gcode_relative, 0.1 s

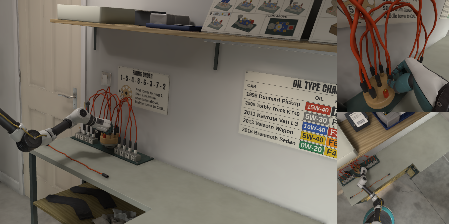R 610 -550 923, 66 4 -75, 24 -96 16, 0, tips 18 39 123, 16 62 127, 7 45 63, -10 43 55, -22 42 51. Base. Camera -1204 -1607 1595, 90 35 -25, 37 -93 6

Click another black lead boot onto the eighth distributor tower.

G4 P0
